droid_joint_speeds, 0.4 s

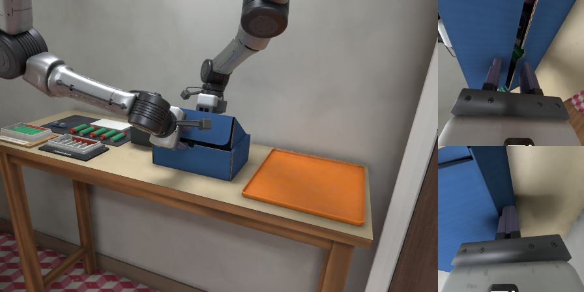R joints 51 -11 -99 30 81 -68 -46, 466 53 895, -26 0 -97, 97 0 -26, 0. L joints 8 24 -83 99 -46 -75 7, 289 53 925, 82 0 -57, -57 0 -82, 36. Torso joints 623. Base. Camera -431 -326 1228, 87 33 -37, 37 -93 5

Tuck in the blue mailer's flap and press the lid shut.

[0.00, -0.01, 0.00, -0.02, 0.00, 0.00, -0.01, 1.00, 0.01, -0.02, -0.02, -0.09, 0.19, 0.06, 0.00, 0.61, 0.001, 0.000, 0.000, 0.000]
